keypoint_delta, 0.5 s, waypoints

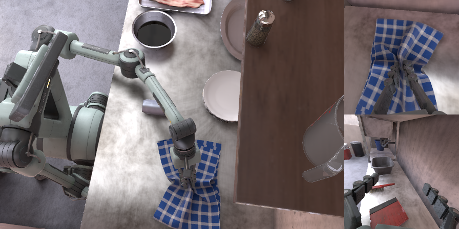R 56 1359 227, 46 31 83, 85 10 -51, 116. L 97 1089 166, 13 87 -47, -96 0 -28, 11. Camera 2013, 4 94 35, 100 -4 0

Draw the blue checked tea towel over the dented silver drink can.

R500501500501499500501500500 L502505500506501502493500497
